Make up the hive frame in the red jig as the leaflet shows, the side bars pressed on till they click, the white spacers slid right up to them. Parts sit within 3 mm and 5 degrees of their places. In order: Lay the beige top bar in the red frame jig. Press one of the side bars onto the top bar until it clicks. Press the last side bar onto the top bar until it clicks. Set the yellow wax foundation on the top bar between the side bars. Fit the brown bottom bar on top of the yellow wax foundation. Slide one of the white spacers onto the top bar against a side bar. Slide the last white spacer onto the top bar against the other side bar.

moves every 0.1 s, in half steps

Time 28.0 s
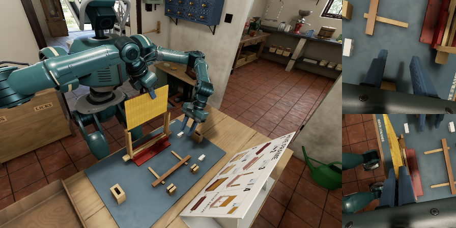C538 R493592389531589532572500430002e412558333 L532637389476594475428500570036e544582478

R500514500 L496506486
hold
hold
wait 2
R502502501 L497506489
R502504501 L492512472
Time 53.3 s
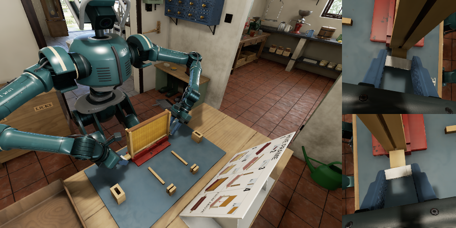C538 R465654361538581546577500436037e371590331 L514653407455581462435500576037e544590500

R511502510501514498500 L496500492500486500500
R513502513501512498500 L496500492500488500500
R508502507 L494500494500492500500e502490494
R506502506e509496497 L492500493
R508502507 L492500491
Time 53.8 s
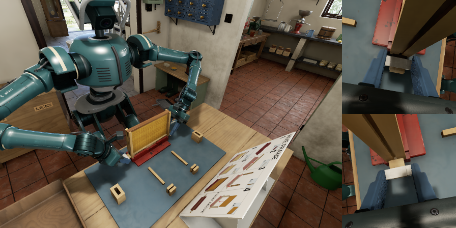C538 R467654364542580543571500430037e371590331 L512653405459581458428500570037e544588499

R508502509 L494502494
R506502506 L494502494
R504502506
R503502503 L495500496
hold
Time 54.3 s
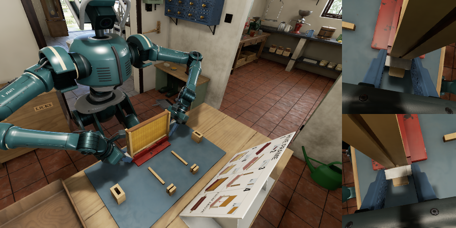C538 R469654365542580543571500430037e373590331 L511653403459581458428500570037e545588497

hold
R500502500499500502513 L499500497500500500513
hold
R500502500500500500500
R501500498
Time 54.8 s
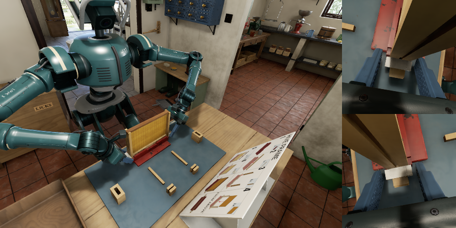C538 R469654365542580542571500430050e373590331 L511653403459581458428500570050e545588497

hold
R492492491 L508492509
R482480484 L518480521
R467462472501500498500 L529464533
R456446462 L538448546
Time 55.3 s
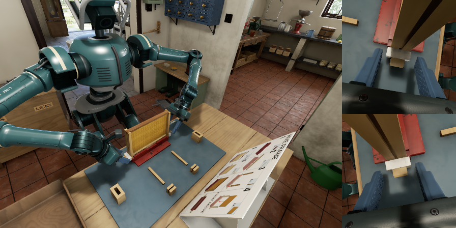C538 R465650361542580542571500430050e368588332 L515648407459581458428500570050e544586502

R447436462 L537436554
R444430467 L534432555
R453440476 L527442547
R466458482 L519458533
R482478490 L508476520
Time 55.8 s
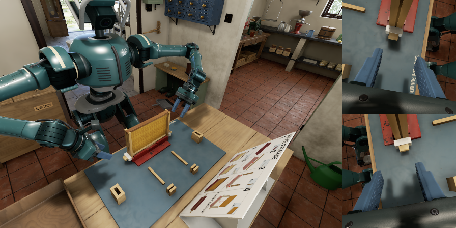C538 R452634353542580542571499430050e354582338 L523633420459581458428500570050e541581518

R493492496
hold
hold
hold
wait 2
L502500501
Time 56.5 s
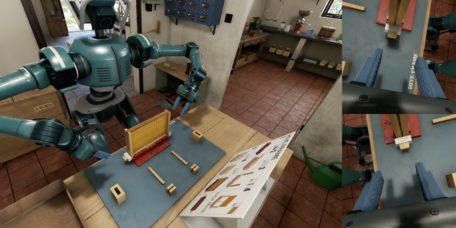C538 R451633353542580542571500430050e353582338 L523631421459581458428500570050e540581519

hold
L500500500
hold
hold
hold
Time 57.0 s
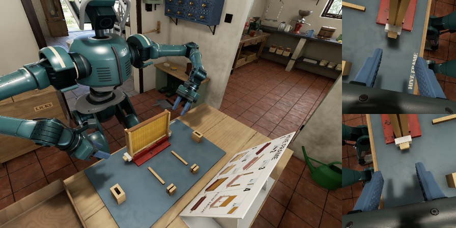C538 R451633353542580542571500430050e353582338 L523631421459581458428500570050e540581519

hold
hold
hold
hold
hold
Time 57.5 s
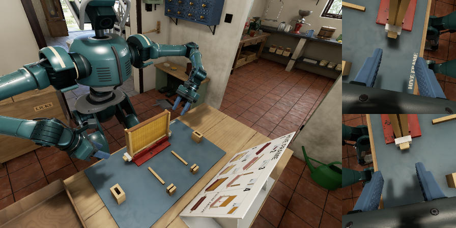C538 R451633353542580542571500430050e353582338 L523631421459581458428500570050e540581519

done
